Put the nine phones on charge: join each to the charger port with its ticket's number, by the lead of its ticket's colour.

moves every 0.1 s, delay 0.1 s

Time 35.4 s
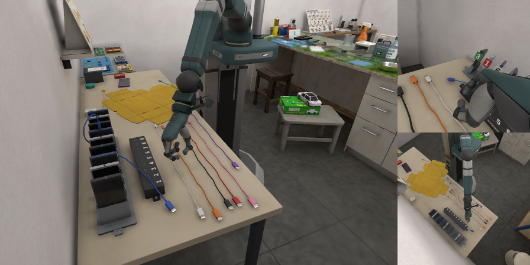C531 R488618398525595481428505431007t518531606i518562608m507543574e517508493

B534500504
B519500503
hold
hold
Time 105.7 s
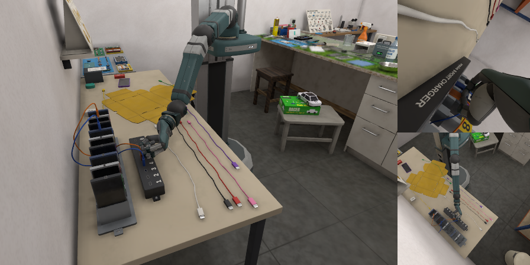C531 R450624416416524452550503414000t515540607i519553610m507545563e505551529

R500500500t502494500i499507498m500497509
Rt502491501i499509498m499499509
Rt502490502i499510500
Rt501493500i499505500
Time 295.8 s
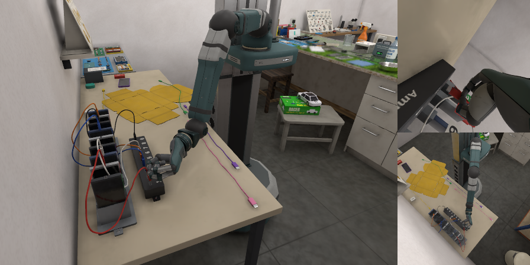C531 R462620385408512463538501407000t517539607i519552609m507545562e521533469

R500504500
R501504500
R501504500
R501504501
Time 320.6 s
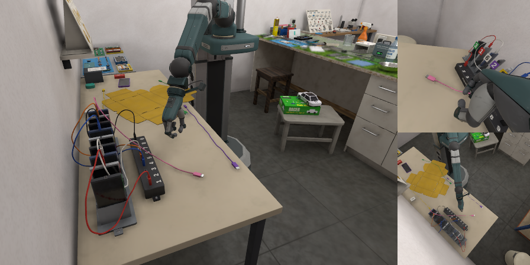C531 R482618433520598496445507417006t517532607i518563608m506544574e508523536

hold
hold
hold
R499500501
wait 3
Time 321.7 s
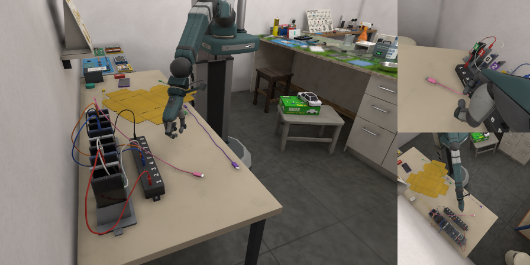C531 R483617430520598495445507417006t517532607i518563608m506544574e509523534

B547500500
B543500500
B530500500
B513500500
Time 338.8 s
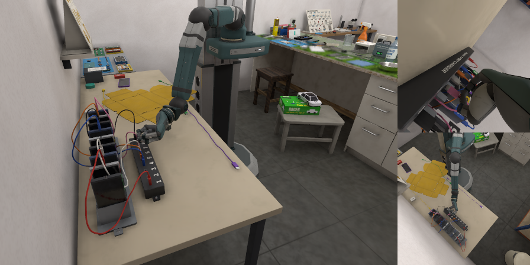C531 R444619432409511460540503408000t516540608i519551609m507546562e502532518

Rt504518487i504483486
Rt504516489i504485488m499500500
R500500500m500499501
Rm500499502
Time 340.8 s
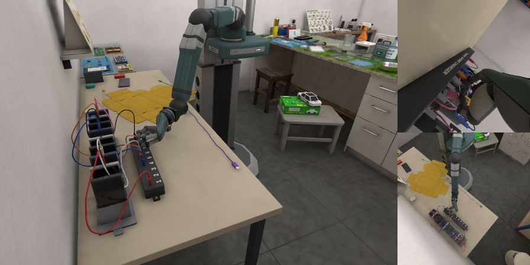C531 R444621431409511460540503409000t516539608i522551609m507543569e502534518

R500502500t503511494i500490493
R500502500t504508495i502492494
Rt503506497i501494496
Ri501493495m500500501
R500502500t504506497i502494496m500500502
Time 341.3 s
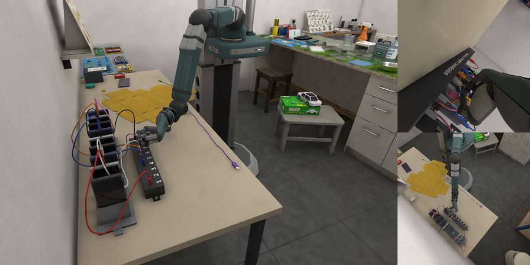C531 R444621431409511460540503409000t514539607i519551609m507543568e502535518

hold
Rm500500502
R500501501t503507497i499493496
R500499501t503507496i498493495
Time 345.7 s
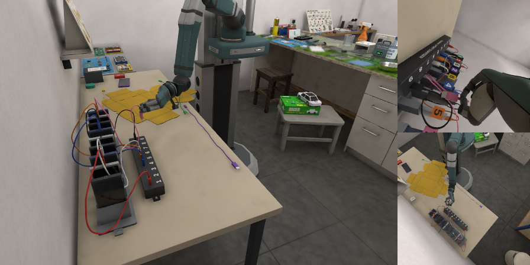C531 R444602454409525466528477407000t514540607i519550608m507545563e500509526

R493496524
R495498513500502500500t508526479i506477478
R497499505500501500500t507524482i505479481m500500499
Rt506520486i504482485m500500498
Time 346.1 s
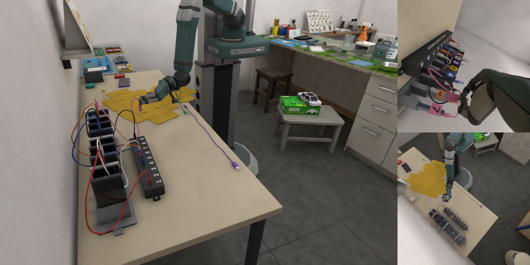C531 R441600465408525471524477406000t514540607i519550608m507545563e497505530

Rt505516489i503486488
hold
Rm500500501 B501500500
B508500500
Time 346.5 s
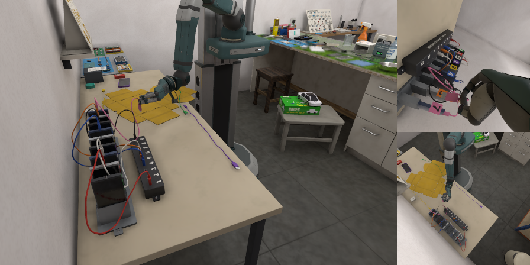C531 R441600465408525471524477406000t514540607i520550608m507545561e497505530

B520500500
B534500500
R501501498 B546500500
B555500500
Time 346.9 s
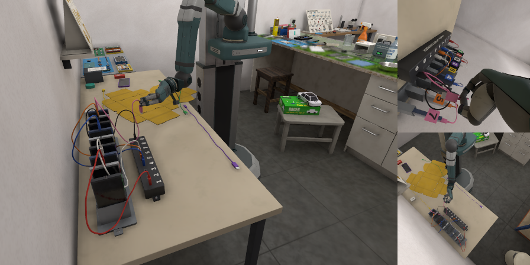C531 R444600458408525471524477406000t514540607i520550608m507545562e501505522

B559500500
B560500500
B556500500
B548500500
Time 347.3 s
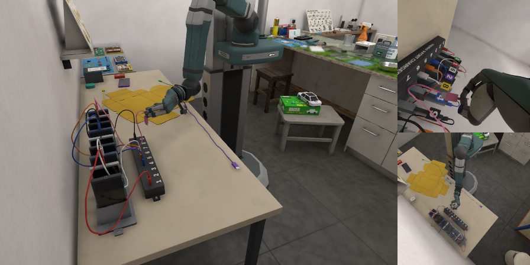C531 R454600435408525471524477406000t514540607i520550608m507545562e510505500

B538500500
B525500500
hold
hold
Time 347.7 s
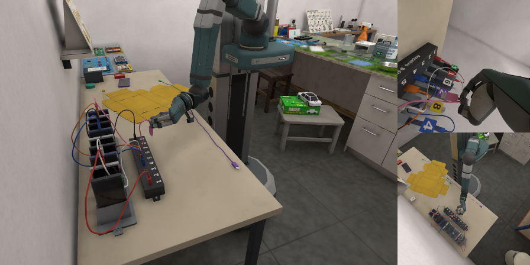C531 R461600418408525471524477406000t514540607i520550608m507545562e517505484

hold
hold
hold
hold
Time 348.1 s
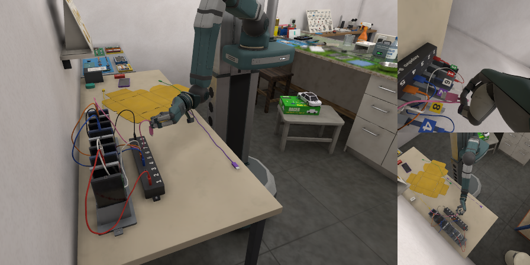C531 R461600419408525471524477406000t514540607i520550608m507545562e517505484

hold
R489502507499502499500
R477504514497505498500
R466506520496507497500
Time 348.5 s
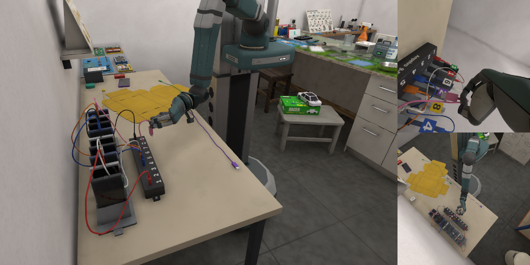C531 R457600421407525473521476405000t514540607i520550608m507545562e514506485

R462509522496508496500
R470518520497507497500
R482527515498504498500
R493527509499502499500
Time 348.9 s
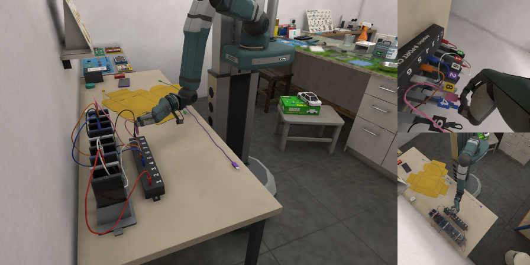C531 R444607430406529481510470405000t514540607i520550609m507545562e507514488

R500522504
R502513502
hold
hold
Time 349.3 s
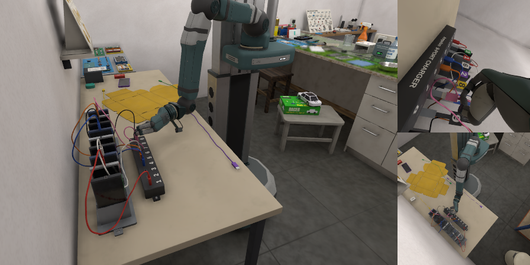C531 R443614431406529482509470405000t514540607i520550608m507545562e505519487

hold
hold
hold
R499500500
hold
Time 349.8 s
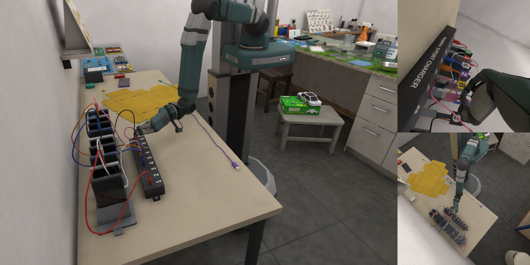C531 R443614431406529482509470405000t514540607i520550608m507545562e506519487

hold
hold
hold
hold
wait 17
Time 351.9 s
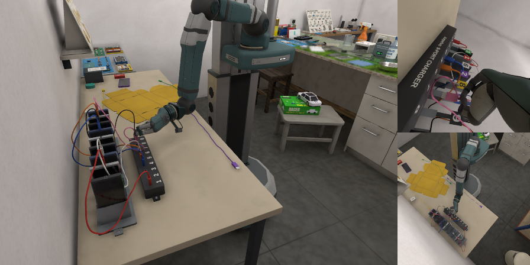C531 R443614431406529482509470405000t514540607i520550608m507545562e505519487

hold
R507485504
R514471506499499497500
R522466502497499488500t506518488i504484487
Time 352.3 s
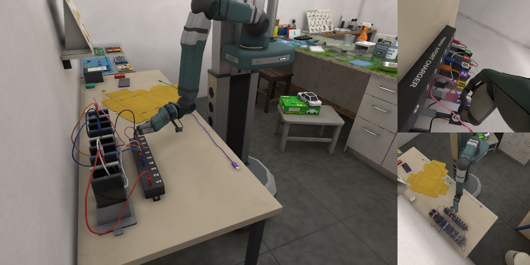C531 R445610432406529481509469405000t514540607i520550608m507545562e507512488

R526470496496499479500t506521486i504482485
R525479491496500474500t506518488i504484487
R522488487496501472500t507521486i505482485
R521495485496503471500t507523483i505480482
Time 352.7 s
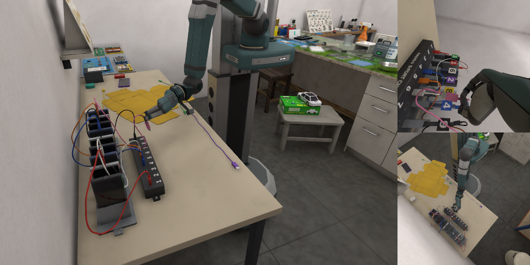C531 R456600430420556478499463407000t514540608i519550609m507545562e516494492

R522499484497504471500t508526480i506478479
R523504484498505471500t509528477i507476476
R524509484498507472500t509530474i507474473
R525515484499508472500
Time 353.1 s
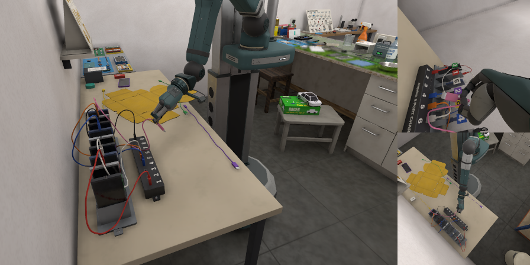C531 R467602424449584480477465409000t514540607i519550608m507545562e522488493

R526521485500510472500
R527527485501511473500
R528533486502512474500
R529537486504513474500
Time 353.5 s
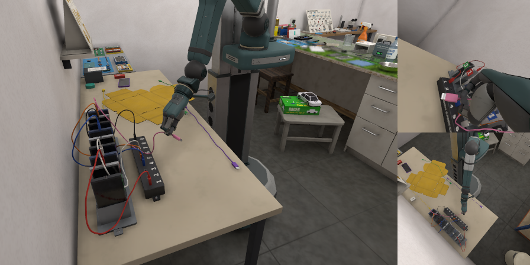C531 R477611419479597486454478414000t514541608i519550609m507545562e523490490

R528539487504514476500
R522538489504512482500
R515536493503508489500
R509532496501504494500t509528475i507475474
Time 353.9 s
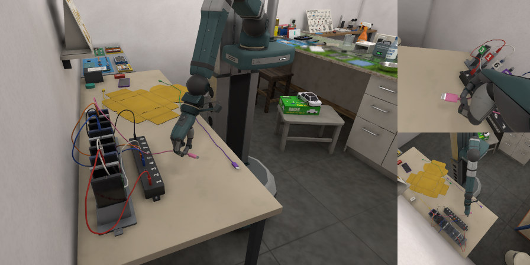C531 R490627414511599493435502424000t514541608i519550609m507545562e524500482

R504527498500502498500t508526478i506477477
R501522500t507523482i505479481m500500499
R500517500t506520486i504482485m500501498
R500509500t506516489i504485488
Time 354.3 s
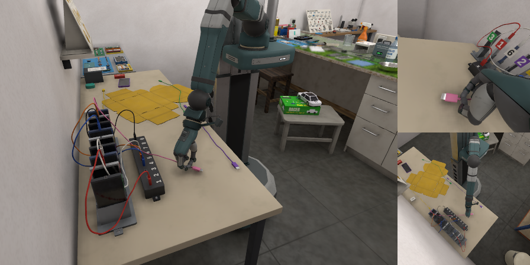C531 R492641413516599494432507427000t514540608i519550609m507545562e523511477

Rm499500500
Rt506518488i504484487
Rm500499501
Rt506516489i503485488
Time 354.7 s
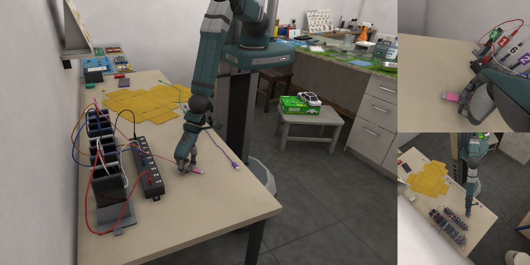C531 R492642413516599494432506427000t514540608i519550609m506545561e522512477

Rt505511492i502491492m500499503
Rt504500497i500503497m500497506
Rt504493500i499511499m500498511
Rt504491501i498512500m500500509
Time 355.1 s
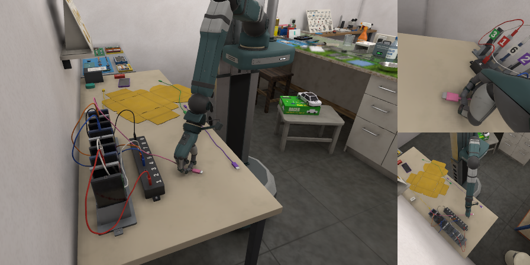C531 R492642413516599494432506427000t515539606i519553607m507542568e522512477

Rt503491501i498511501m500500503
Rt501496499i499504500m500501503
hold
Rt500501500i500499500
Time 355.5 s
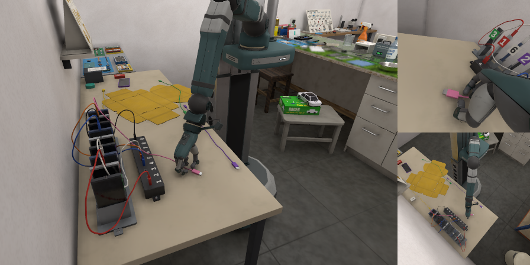C531 R492642413516599494432506427007t518531606i518563608m507543573e522512477

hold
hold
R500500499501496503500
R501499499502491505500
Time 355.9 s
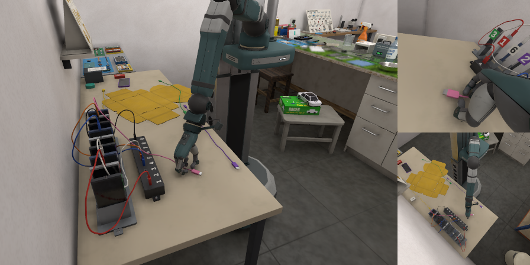C531 R492642413515599494432506427006t518532607i518562608m507544574e522512477

R502499498503488507500
R502499498503487508500
R502499498503489507500
R502499499502492505500
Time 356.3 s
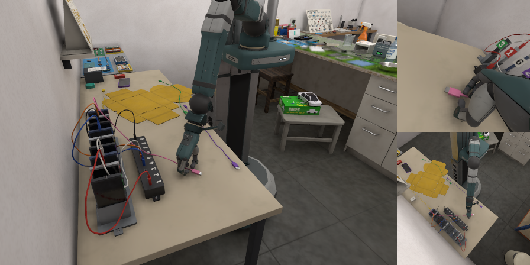C531 R492642413505600500446503416006t518532607i518562608m507544574e523512476

R502499499501495503500
R501500500501497502500
hold
hold
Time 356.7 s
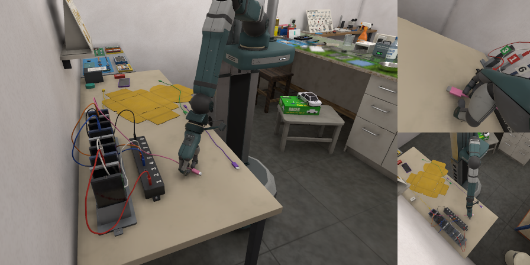C531 R493641412501600502452502412006t518532607i518562608m507544574e524511476

R500500500500500500500
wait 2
R500500499
R501500498t500504500i501495500
hold
Ri501495500
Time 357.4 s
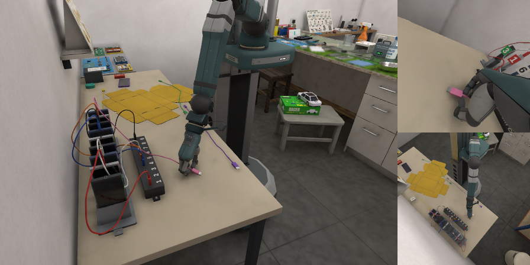C531 R493641412501600502452502412003t518533607i518560608m507544574e524512476

Rt499502499i500495500
Ri500495500
Rt500497500i501495500
Ri501495499
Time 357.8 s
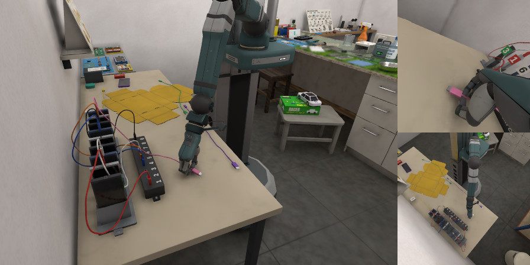C531 R493641412501600502452502412000t517536606i519555608m507544574e524512476

Ri501495499
Ri500495499
Rt500506498i500496498
Rt502516492i503488492m500500497
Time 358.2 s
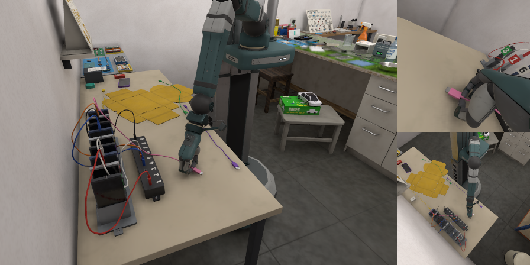C531 R493641412501600502452502412000t518533607i519549608m507544574e524512476

Rt502518490i503487490
Rt502515492i503488491m500500497
R500499500t501515493m500500497
Rm500500497
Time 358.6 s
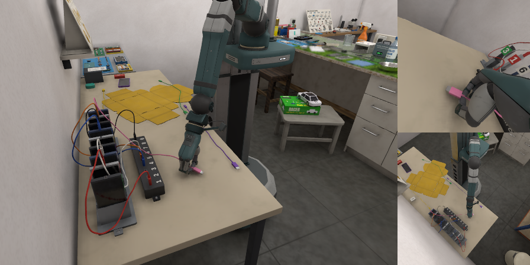C531 R493641412501600502452502412000t519537605i520549606m507544571e524512476

Rt501514493m500500497
Ri503488492m500500497
Rm500500497
Rm500500497
Rm500500497
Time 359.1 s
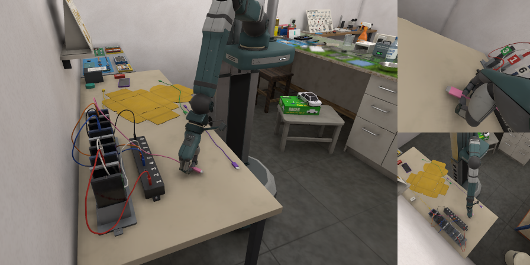C531 R493641412501600502452502412000t519537605i520549606m507544567e524511476

Rm500500497
Rm500501498
Rt500512494i502490493
R500501500t499504498i500500498m500500502
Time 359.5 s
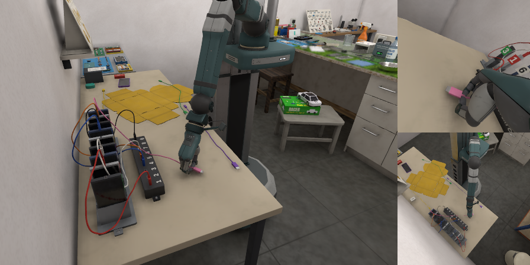C531 R493641412501600502452502412000t519537605i520549606m507544564e524511476

R500500500t499495501i498512501m499499508
R500497500t499490503i498517502m499499506
R500494500t500494502i498512502
R500493500i499504501m500500502
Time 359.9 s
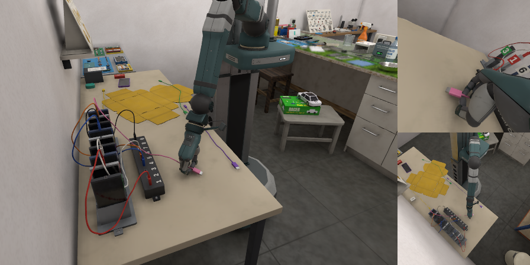C531 R493641412501600502452502412006t517532607i518562608m506544570e524511476

R500494500t500501499i500499500m500500502
Rm500500502
Rm500500502
Rm500500502
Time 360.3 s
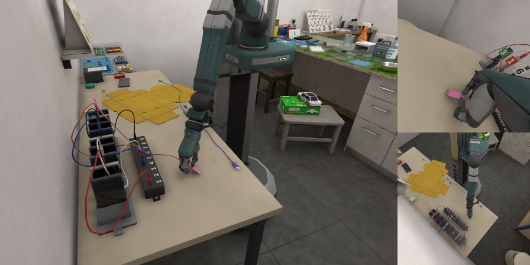C531 R493639412501600502452502412007t518531606i518563608m506544571e524509477

Rm500500502
R500499500500498502500m500500502
R501498500501493505500
R502498499501491507500
R502498500501491507500
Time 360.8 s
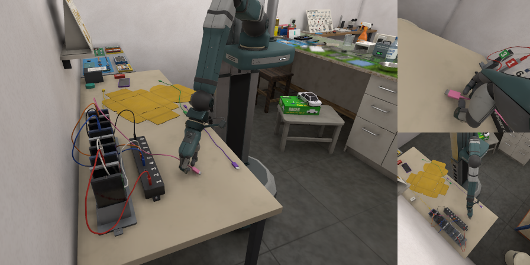C531 R493638412496600502458500409007t517532606i518563608m506543574e525509477

R502499500501492506500
R502499500501495504500
R501500500501497502500
hold
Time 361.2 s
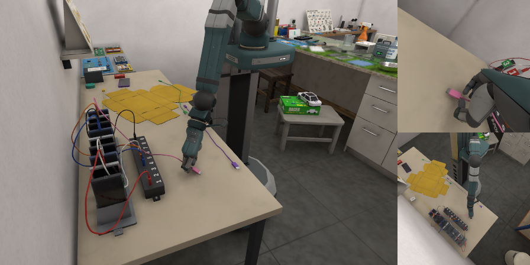C531 R493638412489599502466498406007t517531606i518563608m506543574e526508477

hold
hold
Rt500505500i501495500
hold
Ri500495500
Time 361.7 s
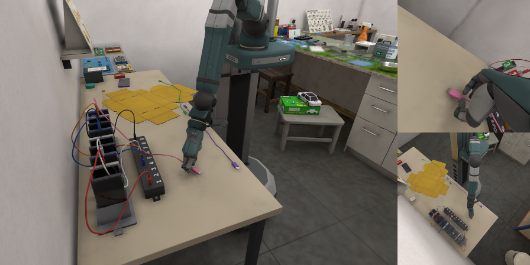C531 R493638412488599503467499405004t517533606i518561608m506543574e526508477

Ri500495500
Ri500495500
Rt500497500i501494499
Rt501501499i501496498
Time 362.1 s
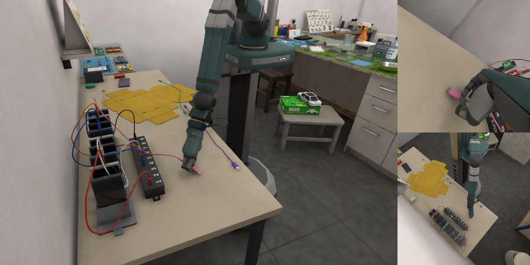C531 R493638412488599503467499405000t517537606i519555608m506543574e526508477

Rt502514492i503486491m500500498
Rt500504500i500498500m500501500
Rt500504498i500496498
Rt502515491i503486490m500500498
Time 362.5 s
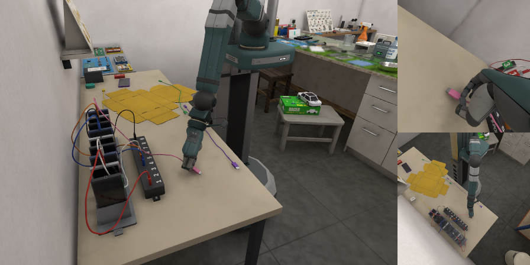C531 R493638412488599503467499405000t518537606i519552608m506544573e526508477

Rt504524481i506478480m500500497
R500499500t504526479i506476477
Rt504528478i507474476m500500497
R500499500m500500497
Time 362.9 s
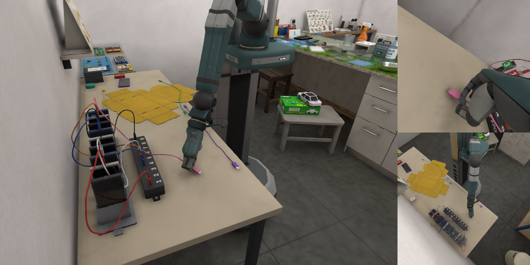C531 R493638412488599503467499405000t518538607i519552608m506544570e526508477

Rm500500497
Rt505529476i507473475m500500497
hold
Rm500500497
